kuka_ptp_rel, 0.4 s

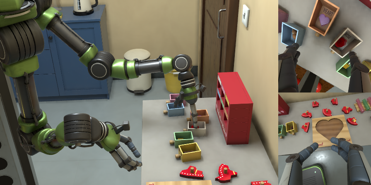R joints 55 -12 139 63 -115 67, 385 -393 200, 63 -14 -76, -21 -98 0, 32, tips 0 -25 145, 12 24 146, -12 24 146. L joints -19 36 63 24 -82 125, 656 -5 76, -4 16 -99, 27 -95 -17, 126, tips 0 75 146, 12 -74 147, -12 -74 147. Torso joints 586. Base. Camera 309 -1229 920, 10 86 -50, 99 -15 -6

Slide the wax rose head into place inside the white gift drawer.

R: PTP_REL {A1 0.05, A2 0.02, A3 -0.04, A4 0.03, A5 -0.03, A6 -0.02}
R: GRIP(32.2)
L: PTP_REL {A1 3.18, A2 -0.49, A3 0.10, A4 2.24, A5 -0.85, A6 -3.45}
